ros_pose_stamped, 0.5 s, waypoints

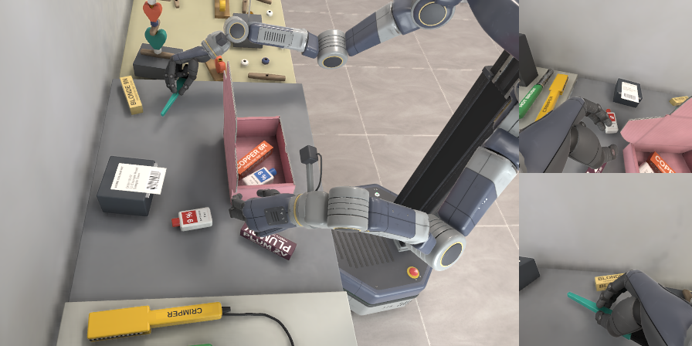R 740 -274 65, 35 52 -78, 92 -35 18, 6, tips 16 35 124, 23 52 124, 7 59 126, -10 42 57, -22 42 51. L 634 190 179, 4 -72 -70, -98 -17 12, 30, tips 15 -24 125, 24 -69 125, 7 -70 126, -10 -40 66, -21 -39 59. Base. Camera 788 624 888, -21 -56 -80, -97 22 10
right_pose: {position: {x: 0.7405, y: -0.2743, z: 0.0648}, orientation: {x: -0.759, y: -0.560, z: -0.312, w: 0.112}}
right_gripper: {position: 0.0056}
right_thumb: {thumb_x: 0.0158, thumb_y: 0.0350, thumb_z: 0.1239}
right_index: {index_x: 0.0229, index_y: 0.0522, index_z: 0.1244}
right_middle: {middle_x: 0.0066, middle_y: 0.0590, middle_z: 0.1255}
right_ring: {ring_x: -0.0103, ring_y: 0.0418, ring_z: 0.0566}
right_little: {little_x: -0.0219, little_y: 0.0416, little_z: 0.0512}
left_pose: {position: {x: 0.6337, y: 0.1896, z: 0.1788}, orientation: {x: 0.720, y: -0.574, z: 0.259, w: 0.291}}
left_gripper: {position: 0.0301}
left_thumb: {thumb_x: 0.0152, thumb_y: -0.0244, thumb_z: 0.1248}
left_index: {index_x: 0.0238, index_y: -0.0692, index_z: 0.1253}
left_middle: {middle_x: 0.0069, middle_y: -0.0697, middle_z: 0.1258}
left_ring: {ring_x: -0.0096, ring_y: -0.0403, ring_z: 0.0655}
left_little: {little_x: -0.0211, little_y: -0.0386, little_z: 0.0592}
base: {forward: 0.0000, left: 0.0000, turn_left: 0.000}

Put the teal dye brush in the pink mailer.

right_pose: {position: {x: 0.6446, y: -0.2976, z: 0.1037}, orientation: {x: -0.753, y: -0.554, z: -0.338, w: 0.108}}
right_gripper: {position: 0.0000}
right_thumb: {thumb_x: 0.0137, thumb_y: 0.0450, thumb_z: 0.1209}
right_index: {index_x: 0.0231, index_y: 0.0516, index_z: 0.1247}
right_middle: {middle_x: 0.0056, middle_y: 0.0520, middle_z: 0.1225}
right_ring: {ring_x: -0.0105, ring_y: 0.0430, ring_z: 0.0554}
right_little: {little_x: -0.0216, little_y: 0.0417, little_z: 0.0509}
left_pose: {position: {x: 0.6333, y: 0.1893, z: 0.1790}, orientation: {x: 0.720, y: -0.574, z: 0.259, w: 0.291}}
left_thumb: {thumb_x: 0.0153, thumb_y: -0.0236, thumb_z: 0.1248}
left_index: {index_x: 0.0235, index_y: -0.0694, index_z: 0.1258}
left_middle: {middle_x: 0.0068, middle_y: -0.0698, middle_z: 0.1258}
left_ring: {ring_x: -0.0097, ring_y: -0.0403, ring_z: 0.0651}
left_little: {little_x: -0.0208, little_y: -0.0386, little_z: 0.0592}
base: {forward: 0.0001, left: 0.0001, turn_left: 0.000}
